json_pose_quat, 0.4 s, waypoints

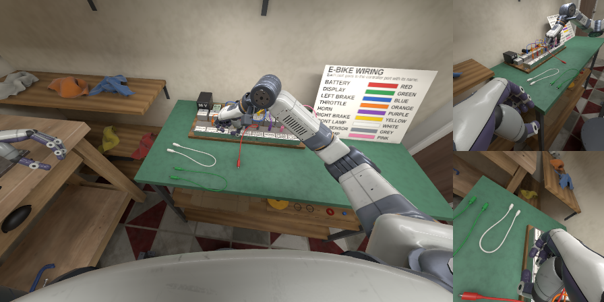R 535 -29 119, 3 0 -100, 44 90 1, 13, tips 17 27 106, 17 67 108, 6 44 74, -10 40 66, -21 39 59. L 390 479 183, -25 -49 -84, -75 64 -15, 24, tips 15 -28 124, 21 -66 125, 4 -66 125, -12 -67 122, -27 -69 109. Base. Camera 125 -4 538, 61 -3 -79, -5 -100 0
{"right": {"position": [0.535, -0.029, 0.119], "rotation": [0.013, 0.226, 0.974, 0.002], "gripper": 0.013, "thumb": [0.017, 0.027, 0.106], "index": [0.017, 0.067, 0.108], "middle": [0.006, 0.044, 0.074], "ring": [-0.010, 0.040, 0.066], "little": [-0.021, 0.039, 0.059]}, "left": {"position": [0.390, 0.479, 0.183], "rotation": [0.220, 0.381, -0.879, 0.182], "gripper": 0.024, "thumb": [0.015, -0.028, 0.124], "index": [0.021, -0.066, 0.125], "middle": [0.004, -0.066, 0.125], "ring": [-0.012, -0.067, 0.122], "little": [-0.027, -0.069, 0.109]}, "base": [0.000, 0.000, 0.000]}

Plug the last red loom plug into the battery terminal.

{"right": {"position": [0.497, -0.074, 0.046], "rotation": [-0.210, 0.093, 0.973, 0.021]}, "left": {"gripper": 0.023}}
